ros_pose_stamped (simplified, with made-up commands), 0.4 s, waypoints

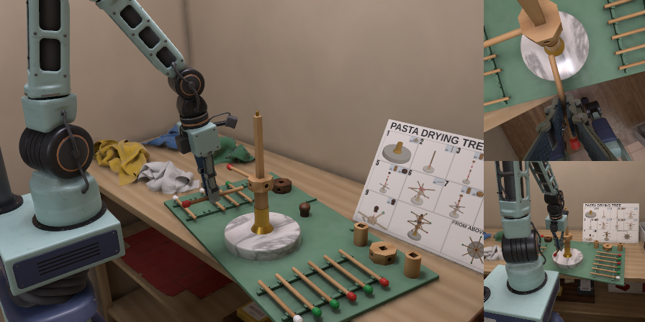R 348 -42 187, 14 -1 -99, -10 -99 0, 8. Base. Camera -174 -966 700, 51 77 -38, 82 -57 -5
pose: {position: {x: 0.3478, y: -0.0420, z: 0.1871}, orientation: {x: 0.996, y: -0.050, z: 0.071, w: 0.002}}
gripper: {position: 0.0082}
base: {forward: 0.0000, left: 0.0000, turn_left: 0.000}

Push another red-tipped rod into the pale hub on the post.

pose: {position: {x: 0.3633, y: -0.0438, z: 0.1888}, orientation: {x: 0.996, y: -0.064, z: 0.070, w: 0.005}}
gripper: {position: 0.0003}
base: {forward: 0.0003, left: -0.0001, turn_left: 0.000}
